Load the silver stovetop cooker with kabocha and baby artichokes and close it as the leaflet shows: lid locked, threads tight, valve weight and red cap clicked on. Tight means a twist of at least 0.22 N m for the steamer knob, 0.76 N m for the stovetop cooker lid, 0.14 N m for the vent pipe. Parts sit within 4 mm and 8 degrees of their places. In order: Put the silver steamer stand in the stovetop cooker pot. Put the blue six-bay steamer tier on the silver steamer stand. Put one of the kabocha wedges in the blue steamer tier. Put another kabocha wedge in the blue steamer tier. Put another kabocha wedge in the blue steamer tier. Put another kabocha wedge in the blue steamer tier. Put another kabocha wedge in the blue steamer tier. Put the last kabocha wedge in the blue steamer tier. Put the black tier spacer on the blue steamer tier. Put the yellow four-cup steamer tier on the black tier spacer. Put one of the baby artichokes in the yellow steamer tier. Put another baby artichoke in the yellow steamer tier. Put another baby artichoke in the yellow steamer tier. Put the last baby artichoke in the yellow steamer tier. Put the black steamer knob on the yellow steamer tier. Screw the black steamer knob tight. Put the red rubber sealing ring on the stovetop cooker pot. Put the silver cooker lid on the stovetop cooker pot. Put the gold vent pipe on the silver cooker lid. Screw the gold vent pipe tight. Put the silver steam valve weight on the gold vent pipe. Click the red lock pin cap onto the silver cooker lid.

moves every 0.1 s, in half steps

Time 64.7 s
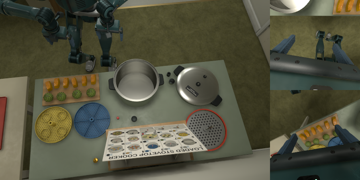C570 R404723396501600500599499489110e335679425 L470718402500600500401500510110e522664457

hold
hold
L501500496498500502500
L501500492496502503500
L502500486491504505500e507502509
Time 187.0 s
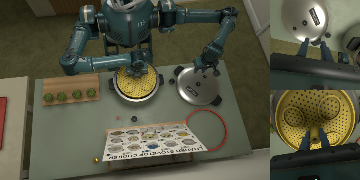C570 R506744355501600500599499511025e431689348 L592736361499600500401499486034e627700425

R499504504
R499508504
R501510504498500502500
R502510502
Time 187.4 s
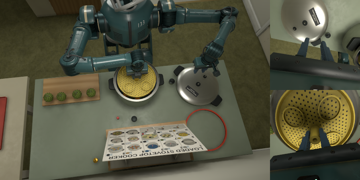C570 R506746356500600499599500511025e431689347 L592736361499600500401499486034e627700425

R500510502
R500510500
R500510500
R500510500
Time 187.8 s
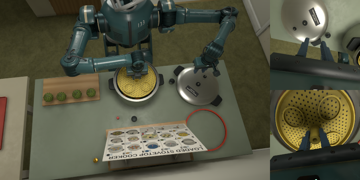C570 R506748356500600498599500511025e432690347 L592736361499600500401499486034e627700425

R500510502
R500510500
R500510500
R500510500
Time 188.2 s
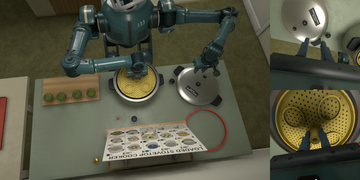C570 R506751356500600499599500511025e432692347 L592736361499600500401499486034e627700425

R500510500
R500510500
R500508500
hold
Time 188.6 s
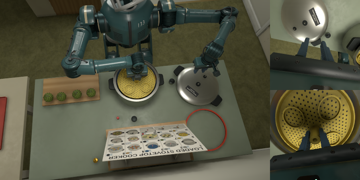C570 R506753356500600498599500511025e432693346 L592736361499600500401499486034e627700425

hold
hold
R500516500
R498536500502500498500
R498556500
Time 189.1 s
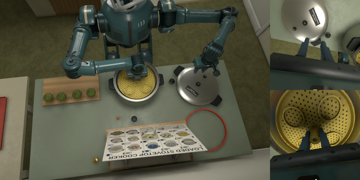C570 R506756356500600499599500511025e432695346 L592736361499600500401499486034e627700425

R498562500
R500554500
R500538502
R500522502
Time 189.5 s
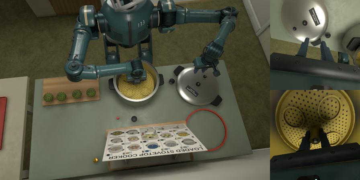C570 R506768356501600499599499511025e432701345 L592736361499600500401499486034e627700425

R500510500
R500504500
R500502500500500500512
hold
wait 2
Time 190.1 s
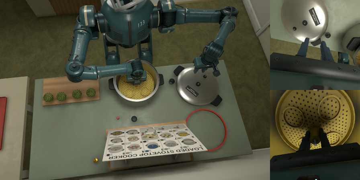C570 R506769356500600499599500511025e432702345 L592736361499600500401499486034e627700425

hold
hold
hold
hold
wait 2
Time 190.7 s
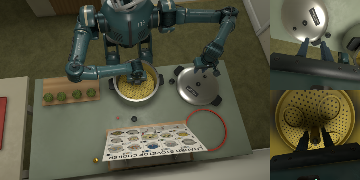C570 R506770356500600499599500511037e432702345 L592736361499600500401499486034e627700425

R500476500
R500448500e497466506
R500420500
R498400500500502500533
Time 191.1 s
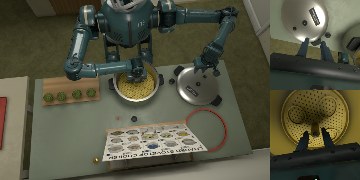C570 R506760356501600499599499511037e432696346 L592736361499600500401499486034e627700425

R490392497
R478394495500506502500
R445416493500514502500
R411444488500524500500e412472526
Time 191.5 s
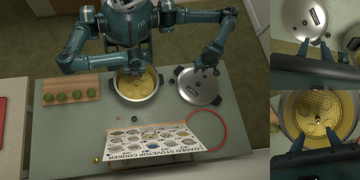C570 R500738355500600499600500505067e425687349 L592736361499600500401499486034e627700425

R381476482500532500500
R367502480502538500500
R362524479502540500500
R364540480502542502500
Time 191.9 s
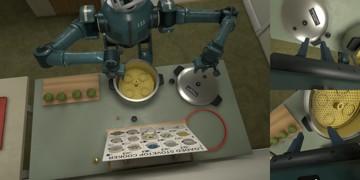C570 R473737351501600499598499479070e398689358 L592736361499600500401499486034e627700425

R367552480500542502500e389544572
R371562481500542502500e398544581
R381574482502540500500
R395584486502538500500
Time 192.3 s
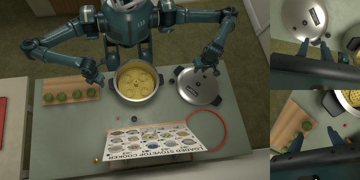C570 R446750347501600500587499451070e376699375 L592736361499600500401499486034e627700425

R419590489500528502500
R445584493500518502500
R470566496
R488544498500504500500
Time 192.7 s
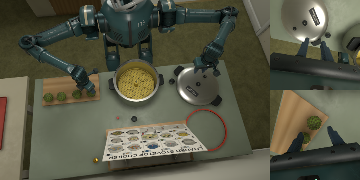C570 R433767345500600500579500438070e369707384 L592736361499600500401499486034e627700425

R498522500
hold
hold
hold
hold
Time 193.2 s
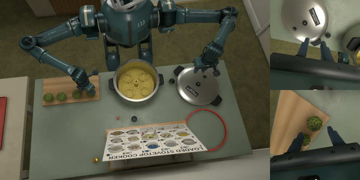C570 R433770345500600500578500438070e369708384 L592736361499600500401499486034e627700425

R502522502498500502500
R503546506
R503558508
R501554504
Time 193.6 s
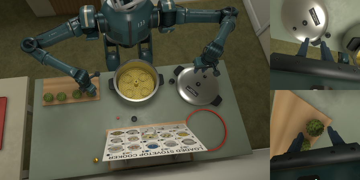C570 R434779346500600500578500438070e369711383 L592736361499600500401499486034e627700425

R500544500
R500534500e501502494
R500524500
R500518498
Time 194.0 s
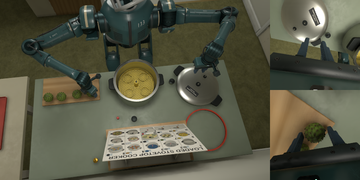C570 R434786346500600499578500438070e370712382 L592736361499600500401499486034e627700425

R500514500
R500510500
hold
hold
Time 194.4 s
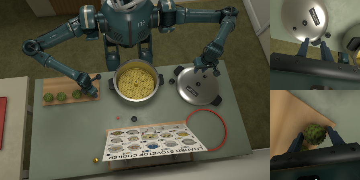C570 R434787346500600499578500437070e370713381 L592736361499600500401499486034e627700425

R500500500500500500475
hold
hold
hold
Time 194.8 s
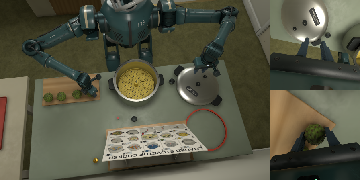C570 R434787346500600499578500437055e370713381 L592736361499600500401499486034e627700425

hold
hold
R500478500
R500452500
R506420499
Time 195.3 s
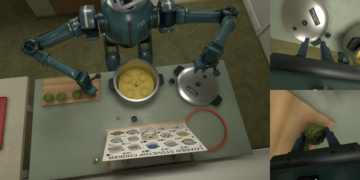C570 R433783346500600499578500437055e370711382 L592736361499600500401499486034e627700425

R518398498
R541388497
R563388496e539452449
R581396495e555442435
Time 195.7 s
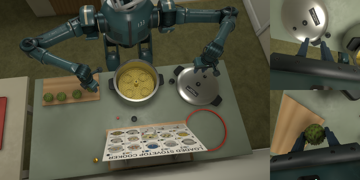C570 R441760346500600499578500438055e373704377 L592736361499600500401499486034e627700425

R594406492
R606418492
R612428493
R618436492
